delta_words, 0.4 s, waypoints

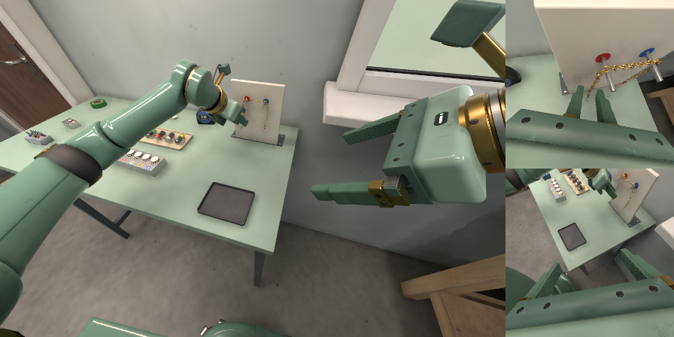R 125 171 171, -49 73 48, 59 -13 80, 110. L -39 297 485, 43 74 52, 77 1 -64, 23. Camera 1238, 0 74 68, 100 0 0

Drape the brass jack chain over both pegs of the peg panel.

R right 0 L near 3 tipaway 0 open 1
